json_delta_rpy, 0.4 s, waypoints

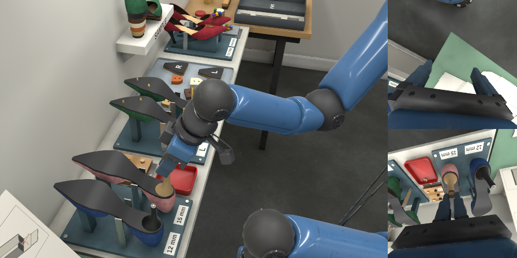R 659 -87 152, 40 -16 -90, 38 93 0, 13. L 528 184 53, 0 0 -100, 0 100 0, 94. Camera 690 477 761, -12 -74 -66, -99 15 1

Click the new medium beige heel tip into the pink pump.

{"right": {"position": {"x": -0.2, "y": -0.7, "z": -16.5}, "rotation": {"roll": 0.2, "pitch": 0.9, "yaw": -0.6}, "grip": 0.00}, "left": {"position": {"x": 1.3, "y": 0.0, "z": -0.6}, "rotation": {"roll": 0.0, "pitch": 0.1, "yaw": 0.0}}}
